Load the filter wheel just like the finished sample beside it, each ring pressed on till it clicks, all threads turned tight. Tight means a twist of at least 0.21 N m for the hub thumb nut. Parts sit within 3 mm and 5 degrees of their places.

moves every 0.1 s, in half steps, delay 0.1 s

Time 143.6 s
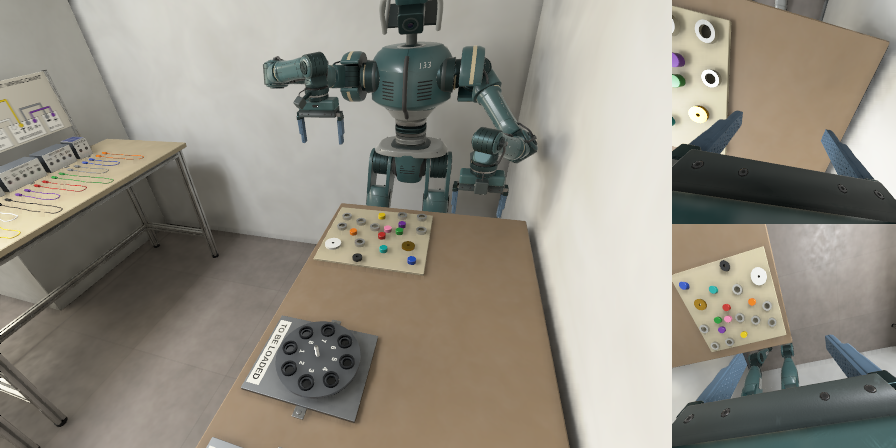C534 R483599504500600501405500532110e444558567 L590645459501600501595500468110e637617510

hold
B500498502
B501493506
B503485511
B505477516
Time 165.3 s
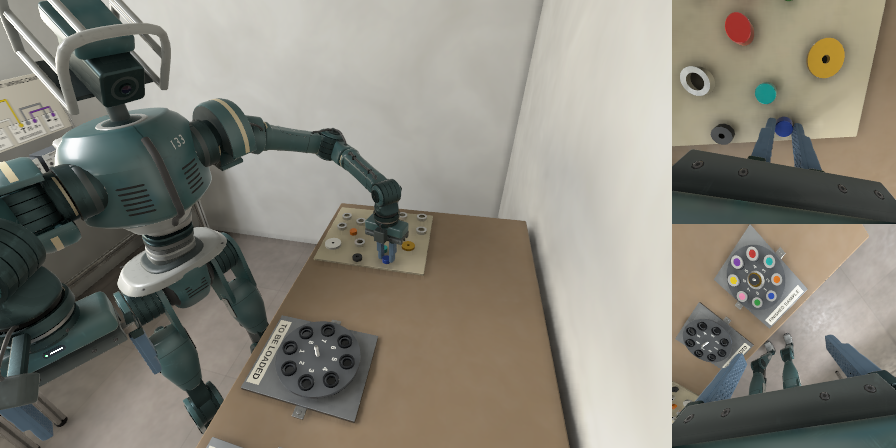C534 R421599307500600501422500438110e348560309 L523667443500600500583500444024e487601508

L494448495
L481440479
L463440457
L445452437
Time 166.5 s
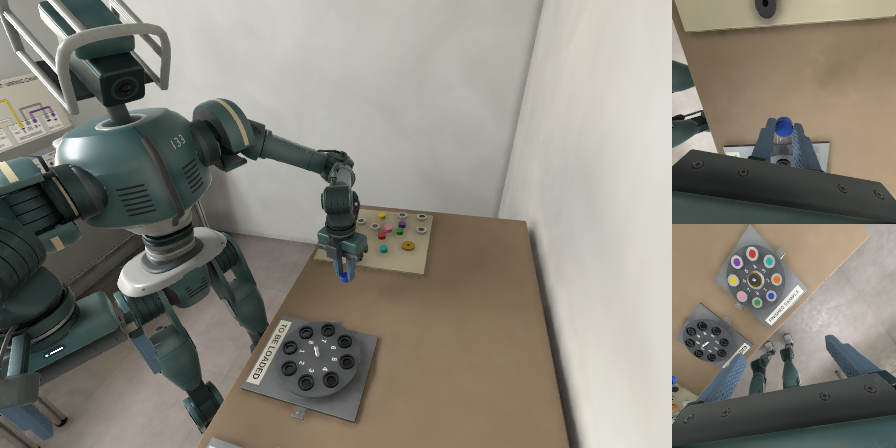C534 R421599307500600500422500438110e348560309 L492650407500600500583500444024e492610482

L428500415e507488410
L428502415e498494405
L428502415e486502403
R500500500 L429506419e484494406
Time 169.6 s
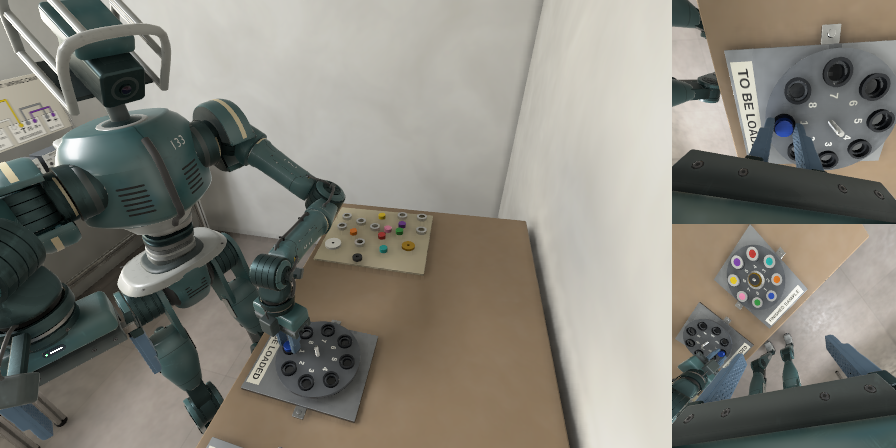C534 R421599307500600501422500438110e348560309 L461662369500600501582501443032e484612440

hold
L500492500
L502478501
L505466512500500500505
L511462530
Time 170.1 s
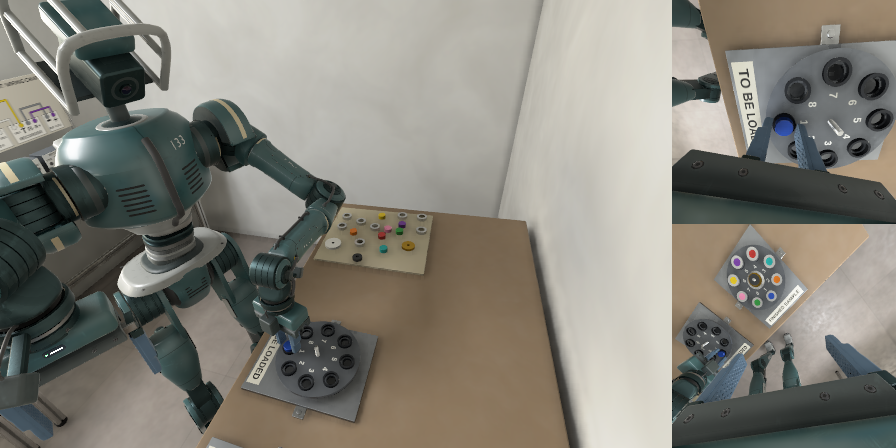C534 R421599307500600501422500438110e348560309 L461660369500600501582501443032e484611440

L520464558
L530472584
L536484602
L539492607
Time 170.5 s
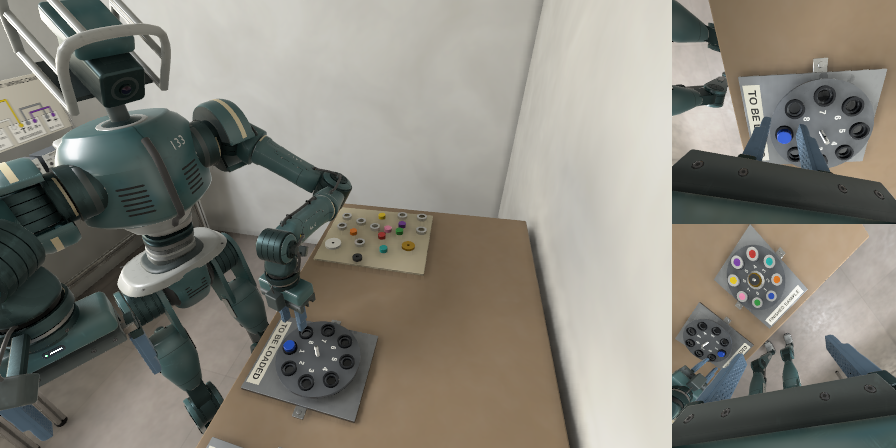C534 R421599307500600501422500438110e348560309 L465653380500600500582500443037e490609450

L539498610
L538500611
L540500613
L541500611500500500500
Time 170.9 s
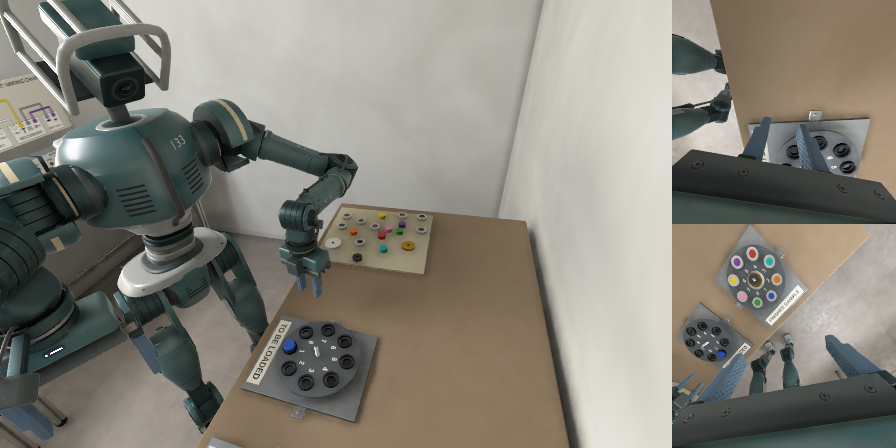C534 R421599307500600501422500438110e348560309 L473652403500600500582500443037e494607474

L539502610
L539502610
L538500611
L539500610
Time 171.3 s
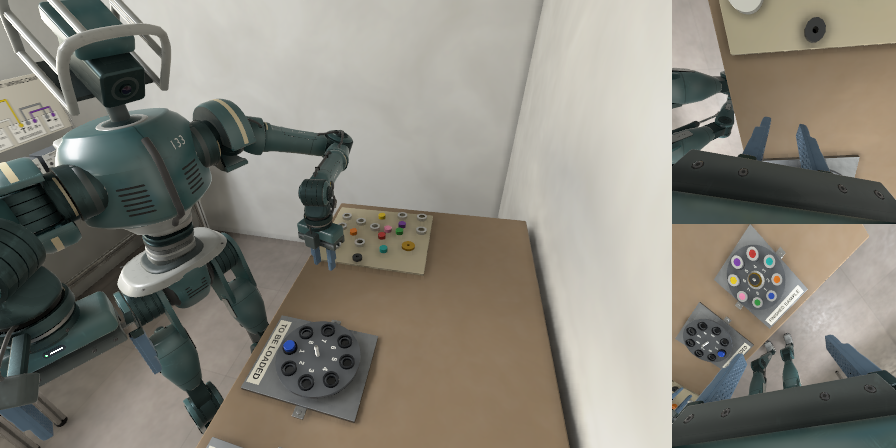C534 R421599307500600501422500438110e348560309 L481652426500600500582500443037e492598500

L539500610
L541500611
L539502610
L539506610
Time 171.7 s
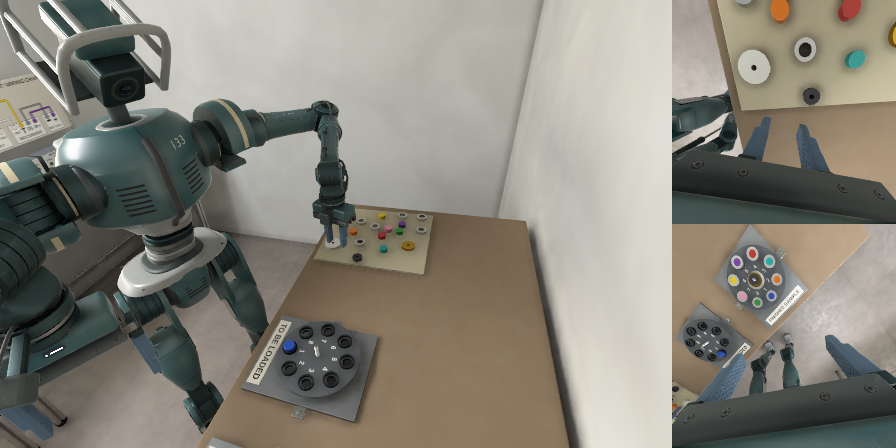C534 R421599307500600501422500438110e348560309 L489652449500600500582500443037e482581522

L537512606
L537520603e453438532
L533530586e468464520
L525540564
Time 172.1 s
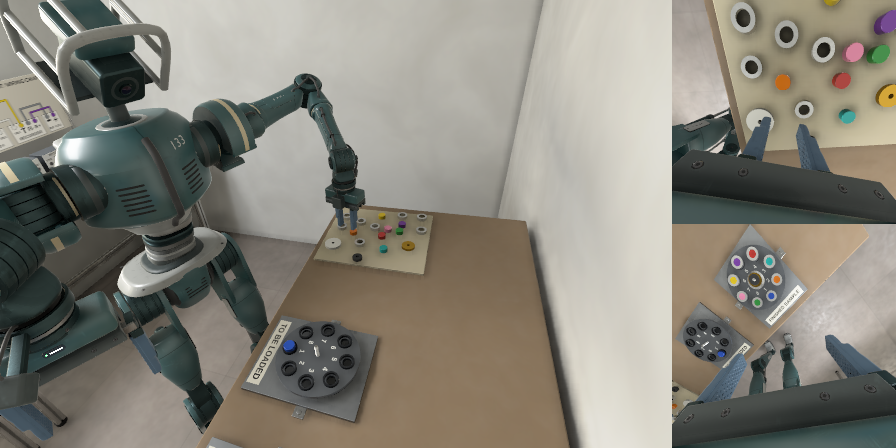C534 R421599307500600501422500438110e348560309 L497654471499600500582501443037e471564532

L514542540
L506536521
L502522507
L500510500
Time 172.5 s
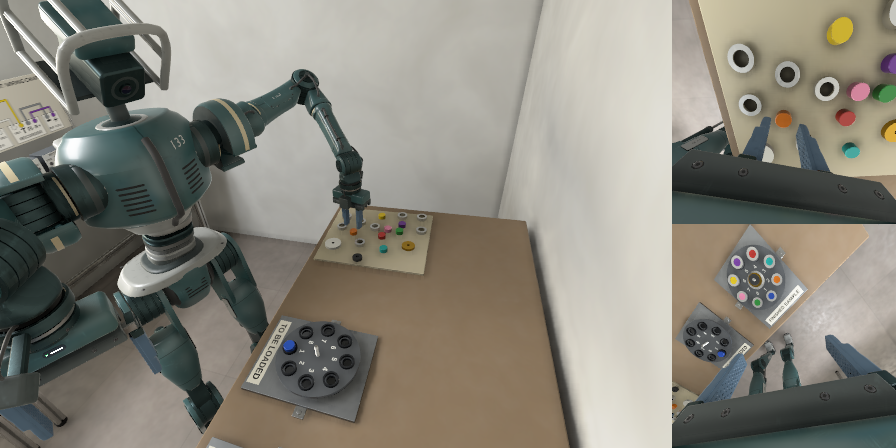C534 R421599307500600501422500438110e348560309 L501662481499600500582500443037e470563533

hold
hold
hold
hold
L500506500
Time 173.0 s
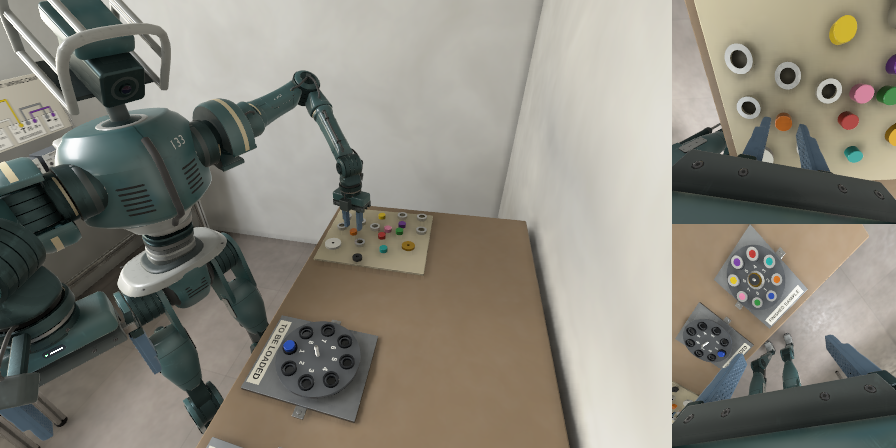C534 R421599307500600501422500438110e348560309 L501664481500600500582501443037e470563533

L498514499
L498518499
L500516500
L500510500
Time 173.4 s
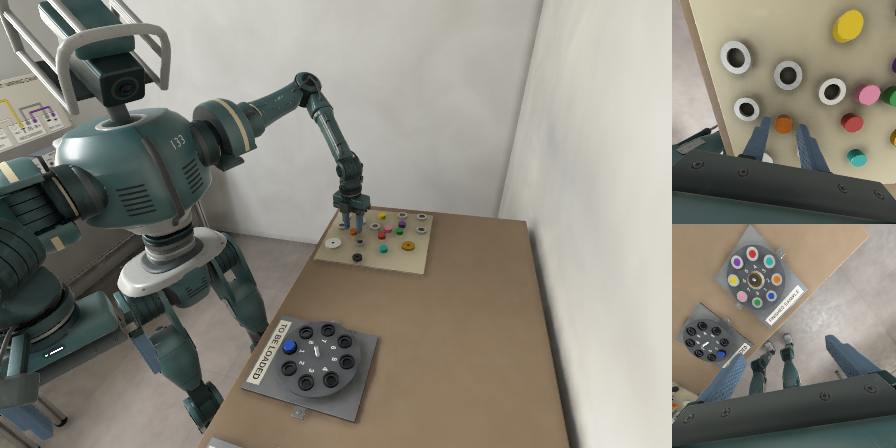C534 R421599307500600501422500438110e348560309 L501666481500600500582501443037e471565532

L500506500
hold
L500502500
hold
hold
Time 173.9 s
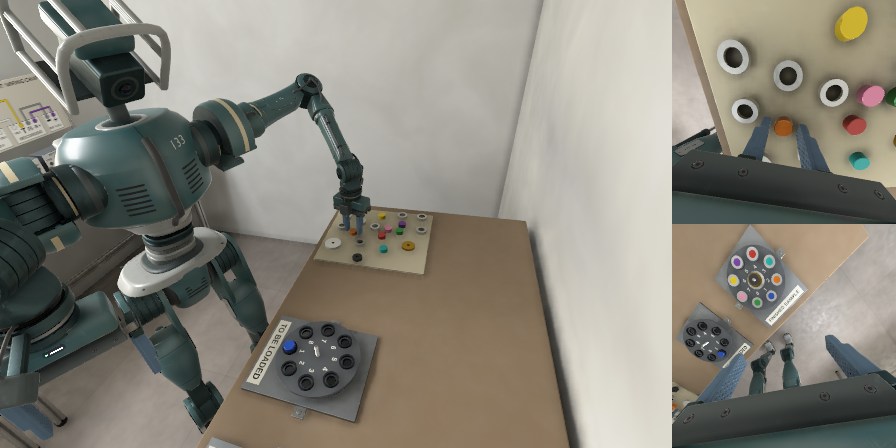C534 R421599307500600501422500438110e348560309 L501667481500600500582501443037e472566532

hold
L500500500500500500483
hold
hold
hold
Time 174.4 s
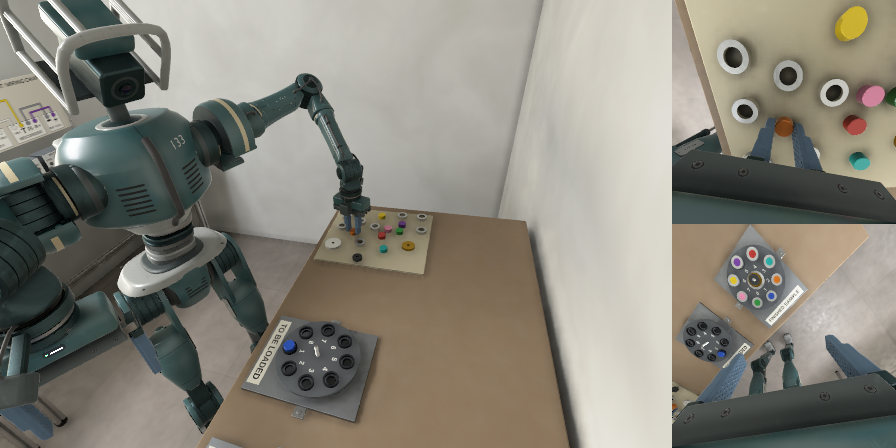C534 R421599307500600501422500438110e348560309 L501667481500600500582501443024e472566532

L500500500500500500493
hold
L500494500
L500482500
L500464497
L498450490
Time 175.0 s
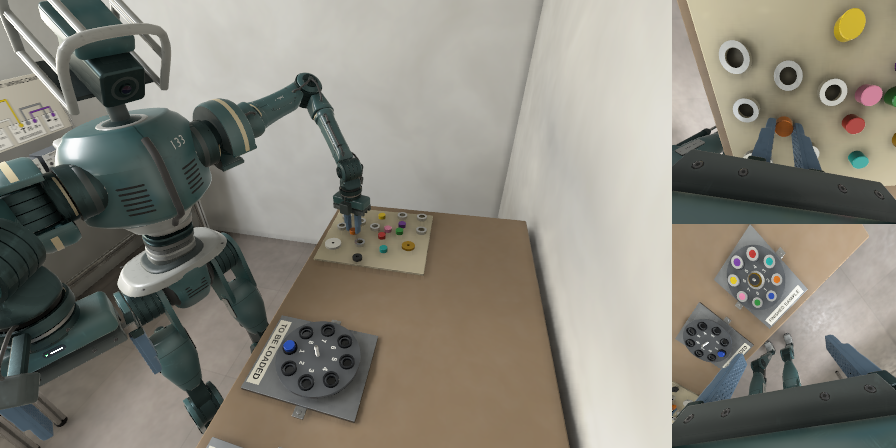C534 R421599307500600501422500438110e348560309 L501665481500600500582501443024e471564533

L492442472
L482442446
L474452422
L469468405
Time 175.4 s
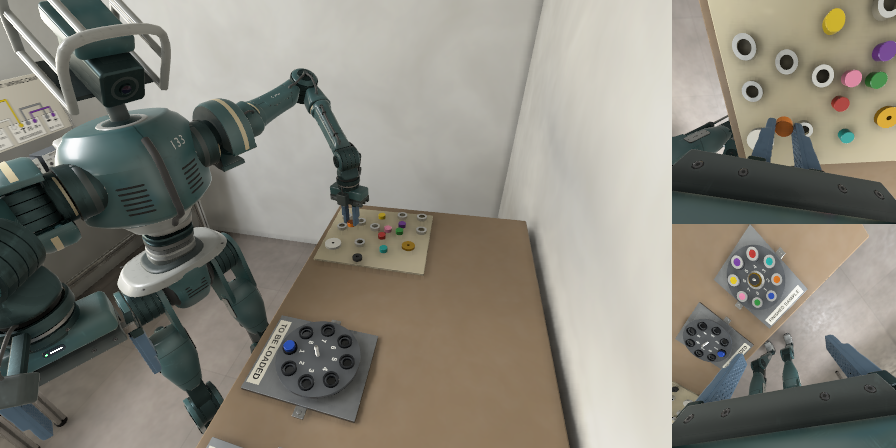C534 R421599308500600500422500438110e348560309 L499655475500600500582500443024e470562533

L467484398
L467492395
L467496395
L468498394
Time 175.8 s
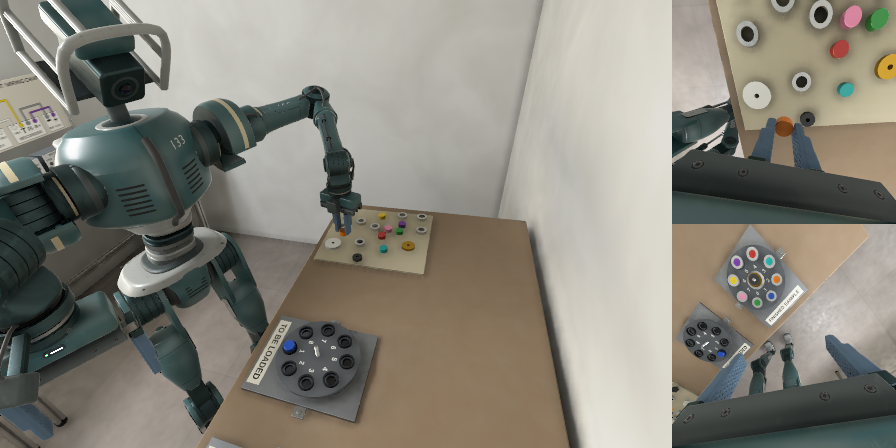C534 R421599307500600500422500438110e348560309 L492650455500600500582501443024e479576526

L467500392e552582408
L465502394e545572397
L467500395
L467500395
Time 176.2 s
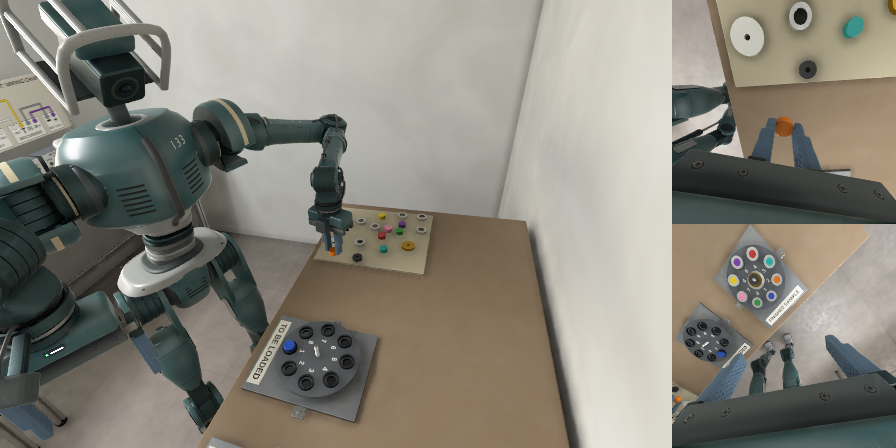C534 R421599307500600500422500438110e348560309 L486650432500600500582501443024e490593507

L467500395
L465500394
L468500394
L468500394
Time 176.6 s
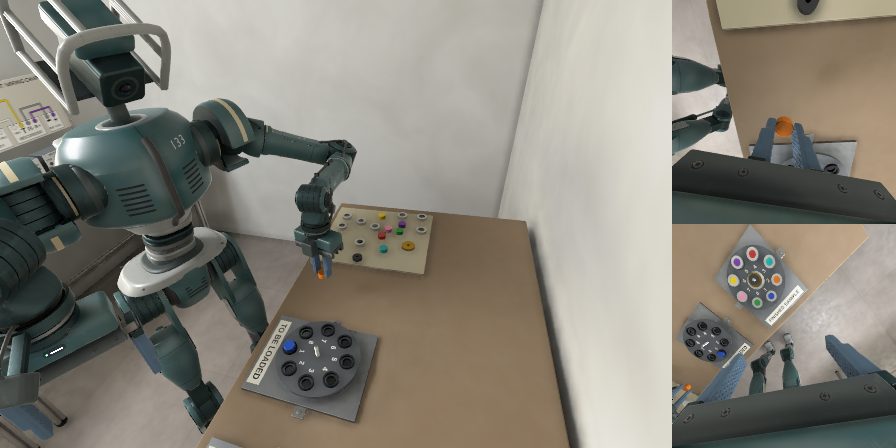C534 R421599307500600500422500438110e348560309 L479650410499600501582501443024e495604483

L467500395
L465498394
L465500394
L467504392
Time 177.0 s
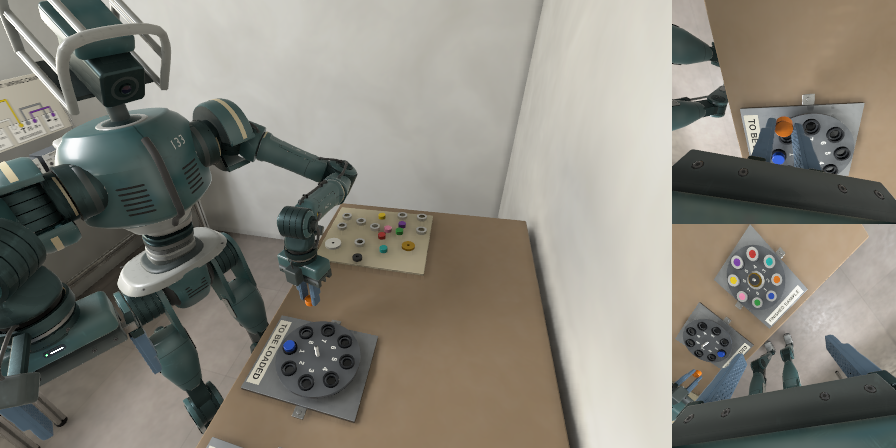C534 R421599307500600500422500438110e348560309 L472650388499600501582501443024e493608459

L468506397
L471512403
L475518417
L479526434
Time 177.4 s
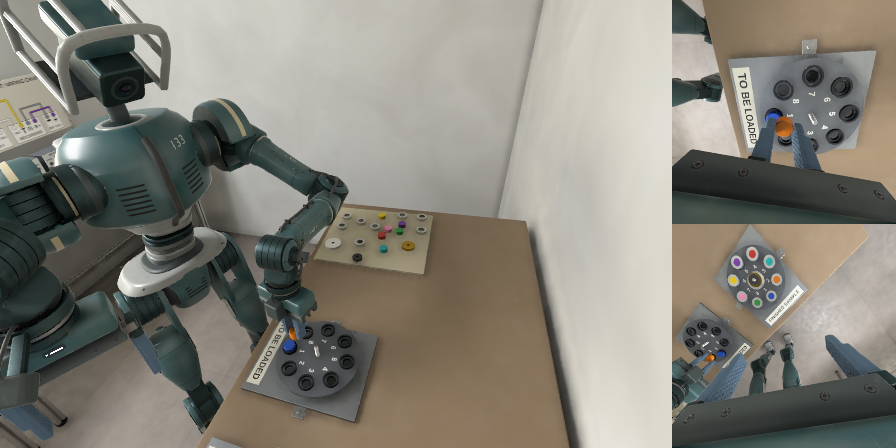C534 R421599307500600500422500438110e348560309 L465651367500600501582501443024e485608438

L487528456
L495526478
L499518492
L500508497
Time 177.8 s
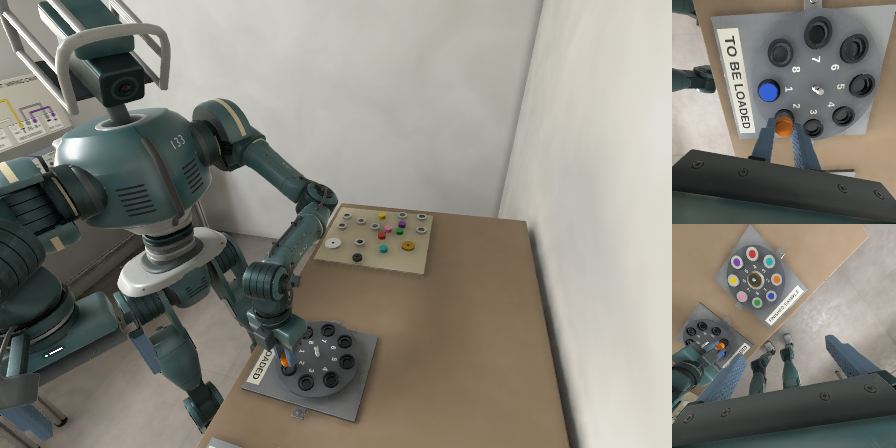C534 R421599307500600500422500438110e348560309 L462657357500600501582501443024e479608429

hold
hold
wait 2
L500506500
L502510501
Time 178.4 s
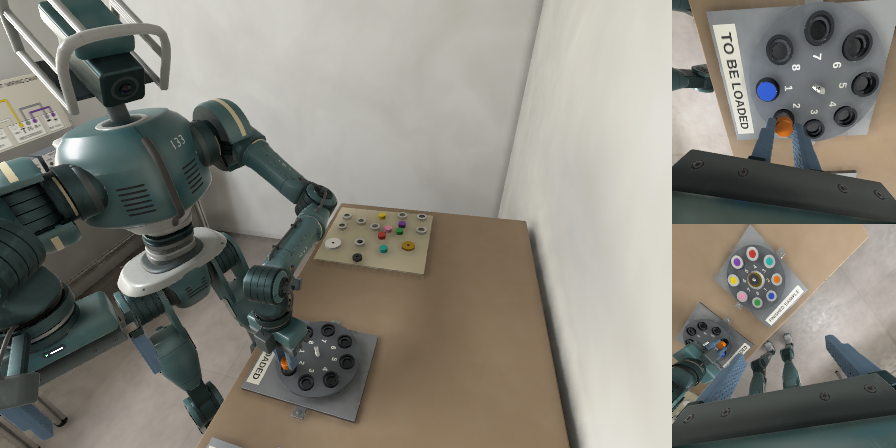C534 R421599307500600501422500438110e348560309 L462658356500600500582500443024e479608429

L502512501
L500512500
L499512502
L497512500
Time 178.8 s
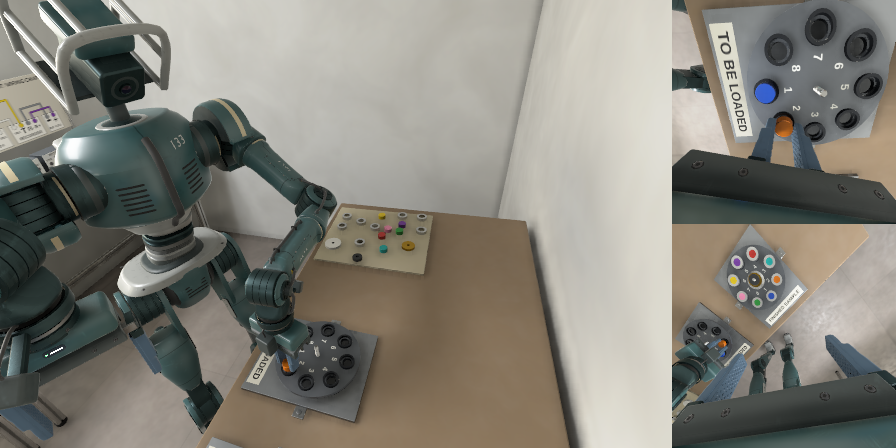C534 R421599307500600501422500438110e348560309 L462660356500600500582500443024e479609429

L500510500
L501508498
hold
hold
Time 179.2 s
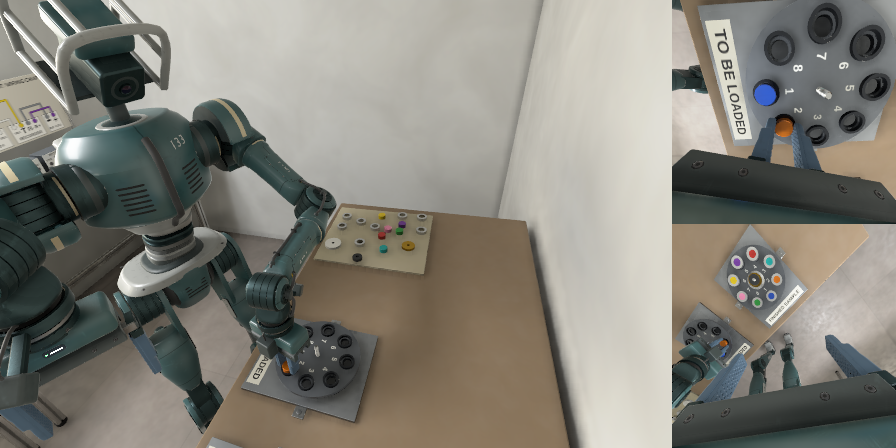C534 R421599308500600500422500438110e348560309 L462662357500600500582500443024e478610430

hold
L500502500500500500510
L500502500500500500508
hold
hold
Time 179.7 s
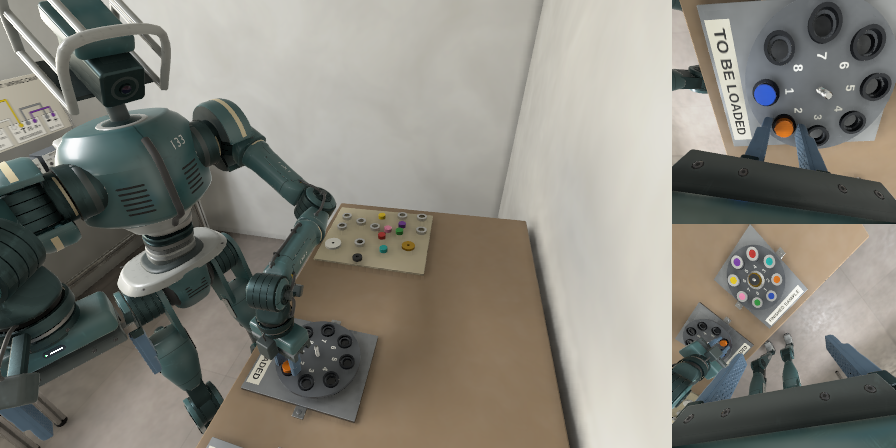C534 R421599307500600501422500438110e348560309 L462662356500600500582500443032e478610430

L500492500
L500480500
L507468511500500500505e516482506
L517462527
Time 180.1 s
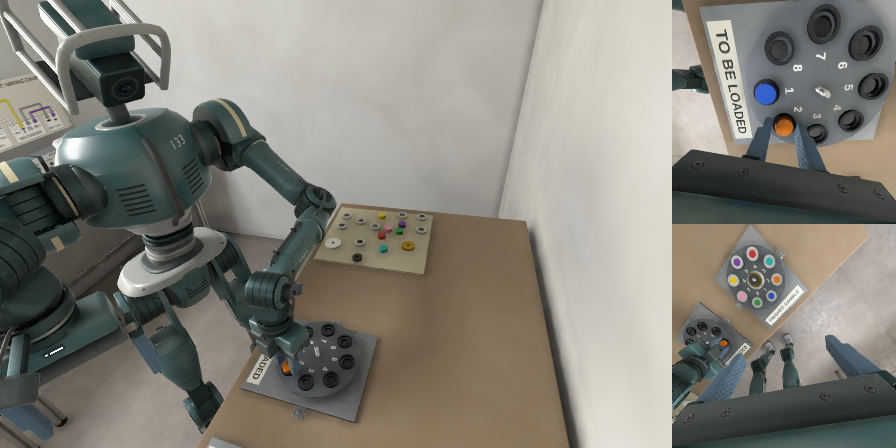C534 R421599307500600501422500438110e348560309 L462660357500600500582500443032e479610429

L531464551
L546472574
L554484588
L559490598
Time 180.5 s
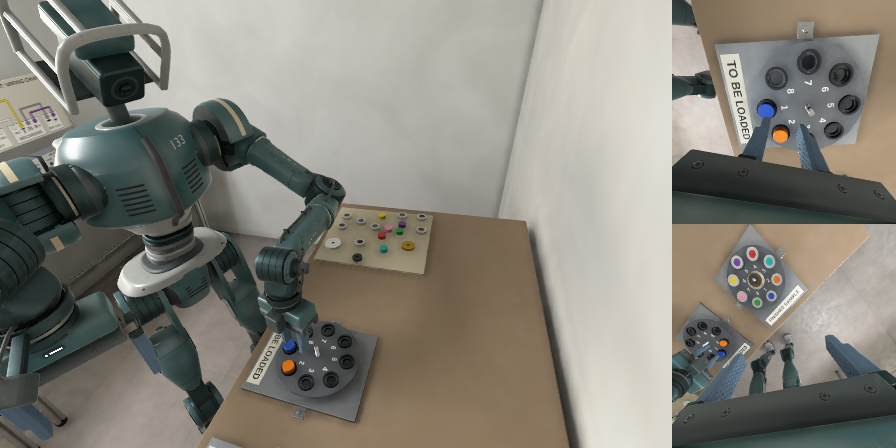C534 R421599307500600501422500438110e348560309 L468653366500600500582500443037e486607438

L558496599
L559500598
L561502599
L561500599
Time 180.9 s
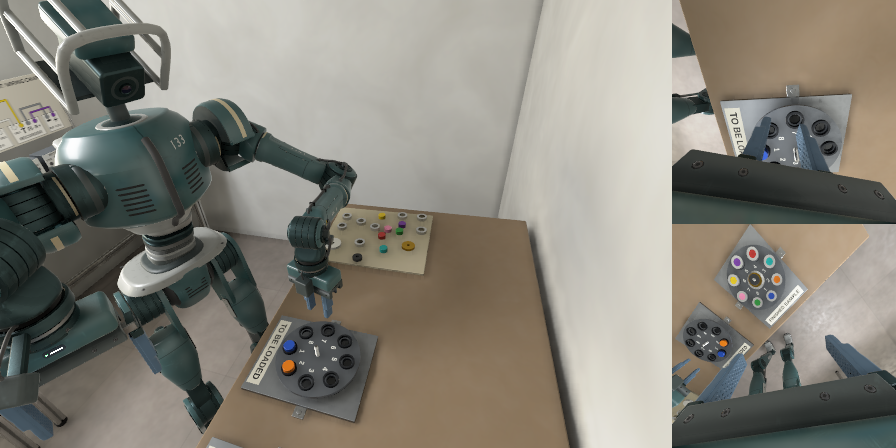C534 R421599307500600501422500438110e348560309 L481652389500600500582500443037e494606465

L559500598
L559500598
L561500599
L561500599
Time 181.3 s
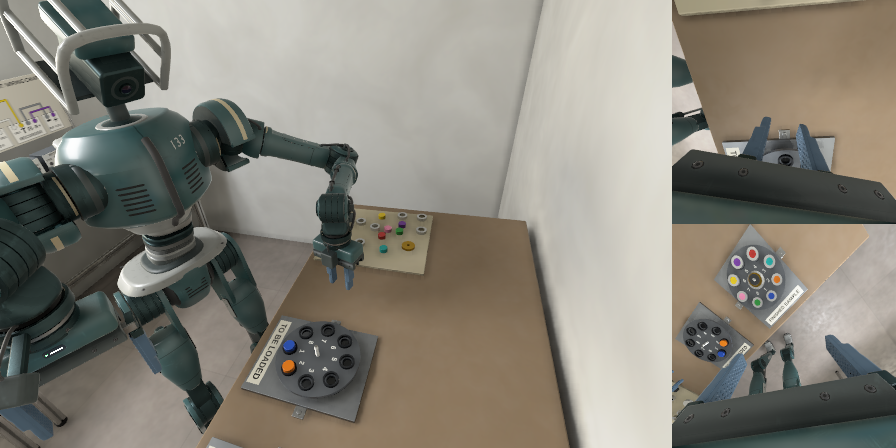C534 R421599307500600501422500438110e348560309 L493652407500600500582500443037e495603482

L561502599
L561500596
L561502596
L559506598
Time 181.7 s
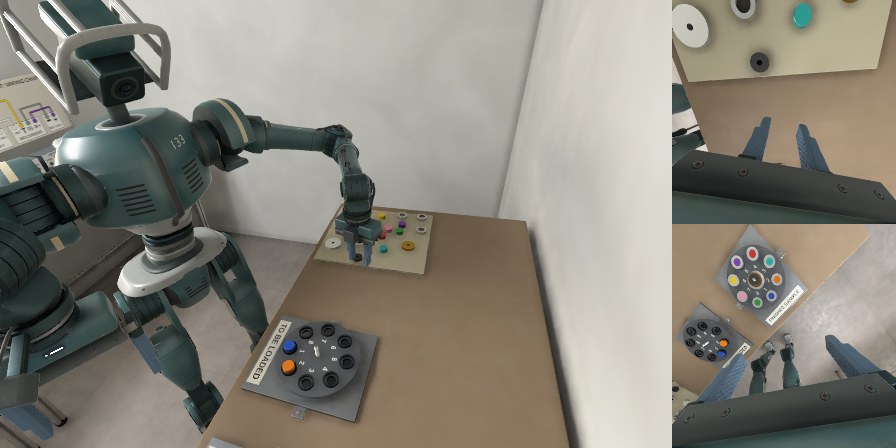C534 R421599307500600501422500438110e348560309 L505652428499600500582501443037e492595502

L558512594
L556520590
L547530575
L534540556
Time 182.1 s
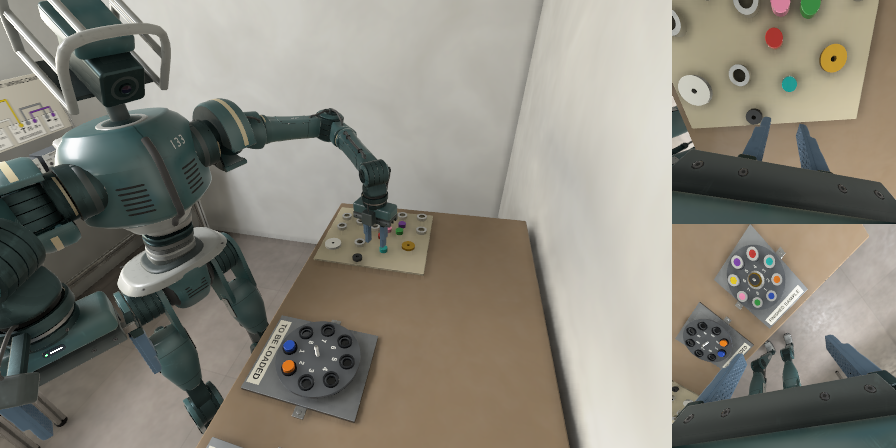C534 R421599308500600501422500438110e348560309 L519655450499600500582501443037e486586517

L520542535
L510534516
L505522507
hold
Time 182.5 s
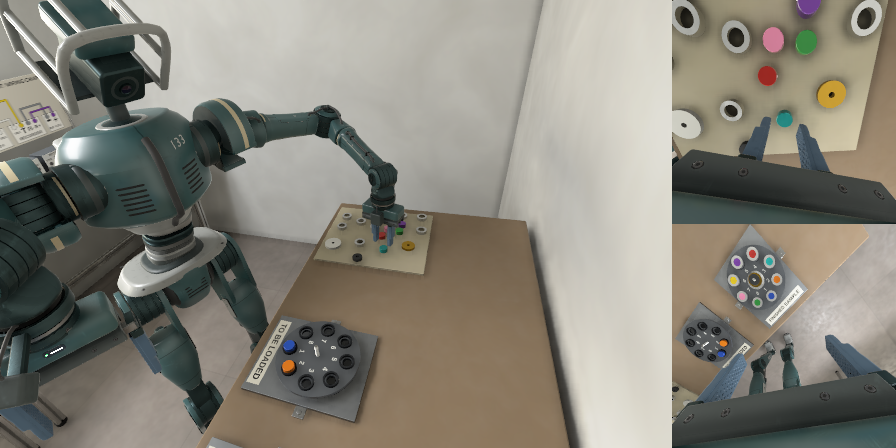C534 R421599307500600501422500438110e348560309 L522662456499600500582501443037e485586518

L500502500
hold
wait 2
L498508499
L500514497
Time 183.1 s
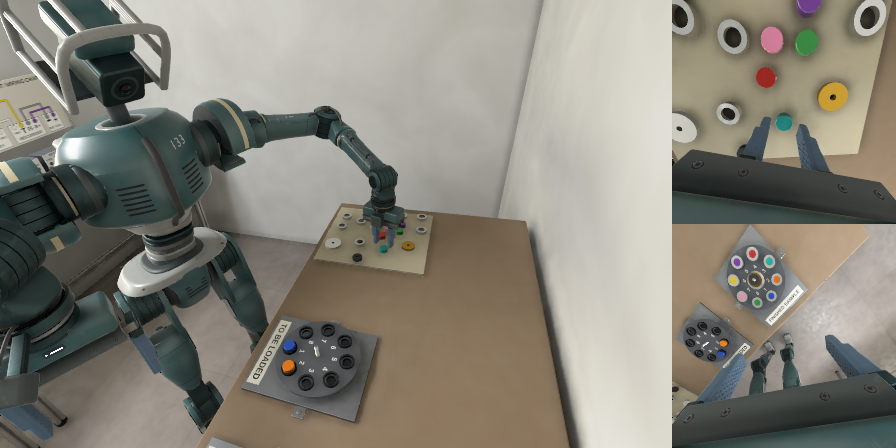C534 R421599307500600501422500438110e348560309 L523663456500600500582501443037e485587517

L501518498
L501516498
L500512500
L500508500
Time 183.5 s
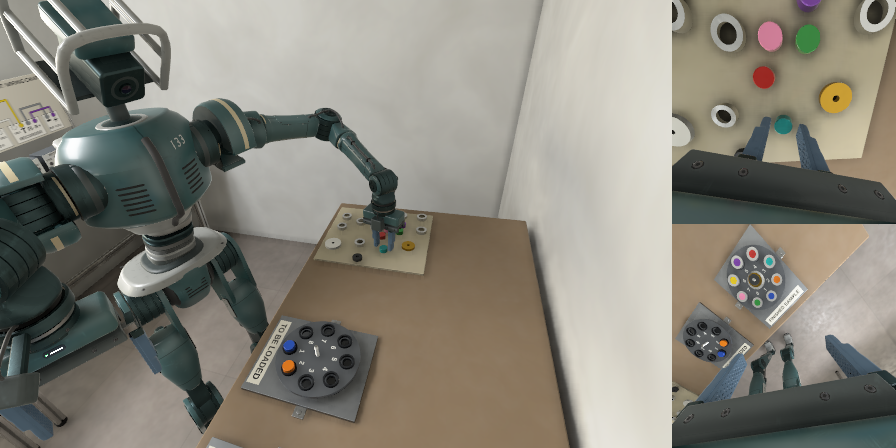C534 R421599307500600501422500438110e348560309 L523667456499600500582501443037e485589516

hold
hold
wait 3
L500500500500500500483
hold
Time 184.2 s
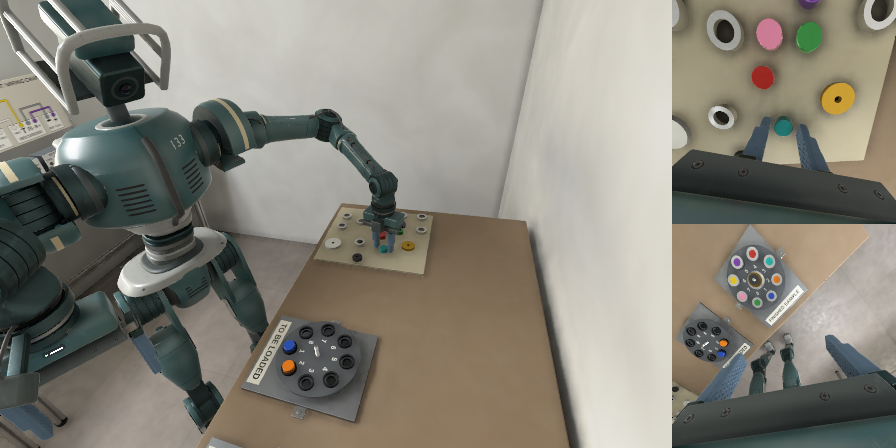C534 R421599307500600501422500438110e348560309 L523668456499600500582501443037e486589516

hold
hold
L500500500500500500492
hold
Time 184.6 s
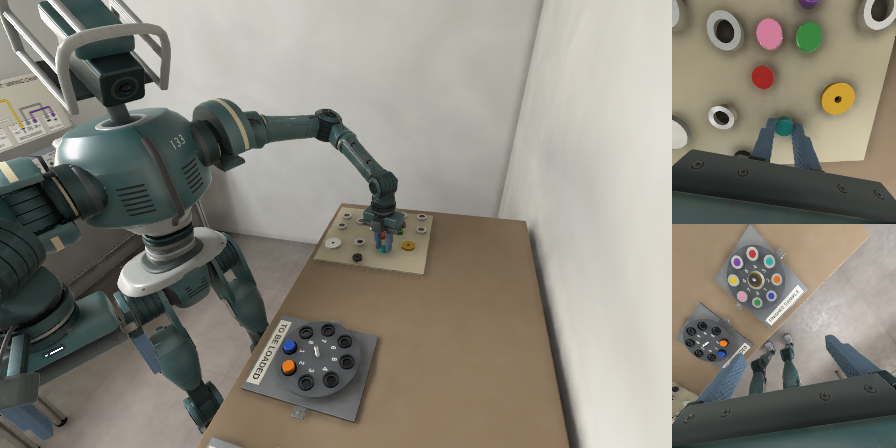C534 R421599307500600501422500438110e348560309 L523668456499600500582501443024e486589516

L500494500
L500482500500500500504
L498464499
L496450492
L486442473
